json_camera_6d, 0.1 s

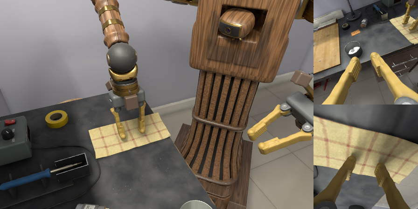R -71 71 691, 7 89 46, 92 -24 32, 40. L 210 72 495, -85 52 11, -27 -60 76, 22. Camera 1261, 2 -79 -62
{"right": {"position": [-0.071, 0.071, 0.691], "rotation": [-0.396, -0.395, 0.829, 0.916, -0.237, 0.325], "gripper": 0.040}, "left": {"position": [0.210, 0.072, 0.495], "rotation": [-0.460, -0.610, -0.646, -0.269, -0.598, 0.755], "gripper": 0.022}}

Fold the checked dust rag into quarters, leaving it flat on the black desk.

{"right": {"position": [-0.071, 0.079, 0.697], "rotation": [-0.395, -0.393, 0.830, 0.916, -0.235, 0.325], "gripper": 0.040}, "left": {"position": [0.211, 0.072, 0.495], "rotation": [-0.460, -0.610, -0.646, -0.269, -0.597, 0.755], "gripper": 0.022}}
